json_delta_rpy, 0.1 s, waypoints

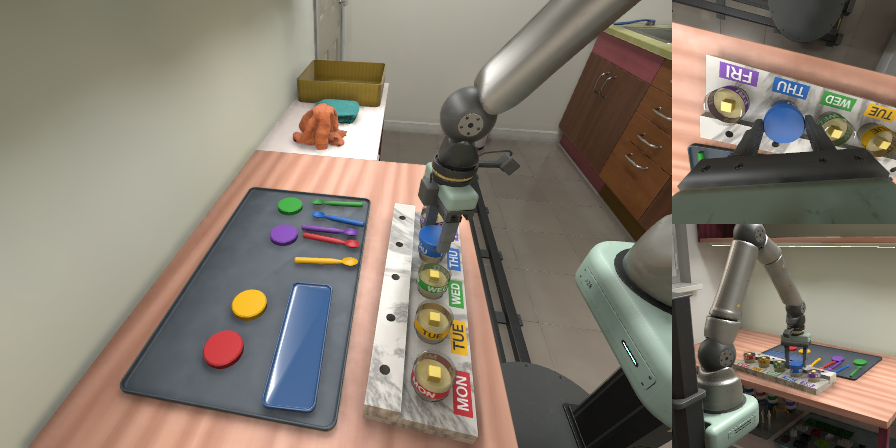R 424 -49 85, 1 0 -100, -26 97 0, 59. Base. Camera 549 442 491, 10 -77 -63, -99 -13 1

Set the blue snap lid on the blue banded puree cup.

{"arm": {"position": {"x": 0.0, "y": 0.0, "z": -2.7}, "grip": 0.49}, "base": {"forward": 0.0, "left": 0.5, "turn_left": 0.0}}
